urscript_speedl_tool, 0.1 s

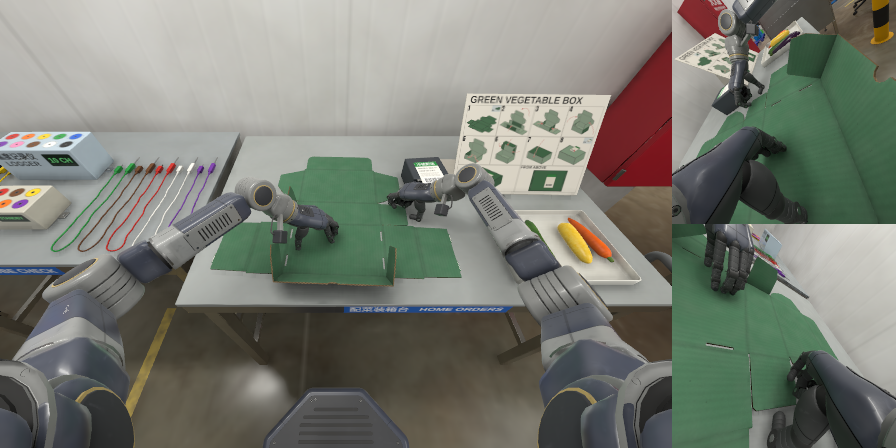R 208 588 537, -11 99 8, -81 -14 57, 29, tips 16 17 107, 16 77 108, 6 44 75, -10 40 66, -21 39 59. L -57 574 416, 1 100 1, -95 1 -31, 83, tips 15 3 125, 20 -93 128, 4 -98 125, -12 -100 122, -28 -98 106. Base. Head 0 50. Camera 590, 0 77 64, 100 0 0

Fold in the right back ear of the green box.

speedl(in_tool([0.023, 0.042, 0.021, 0.00, 0.00, 0.00]), a=5) # right
rq_move(178) # right
set_thumb([0.000, 0.000, 0.000]) # right
set_index([0.000, 0.000, 0.000]) # right
set_middle([0.000, 0.000, 0.000]) # right
set_ring([0.000, 0.000, 0.000]) # right
set_little([0.000, 0.000, 0.000]) # right
speedl(in_tool([0.000, 0.000, 0.000, 0.00, 0.00, 0.00]), a=5) # left
rq_move(75) # left
set_thumb([0.000, 0.013, -0.004]) # left
set_index([0.000, -0.011, 0.001]) # left
set_middle([0.000, -0.010, 0.000]) # left
set_ring([0.000, 0.000, 0.000]) # left
set_little([0.000, 0.000, 0.000]) # left
set_base([0.000, 0.000, 0.00])
set_head([0.00, 0.00])
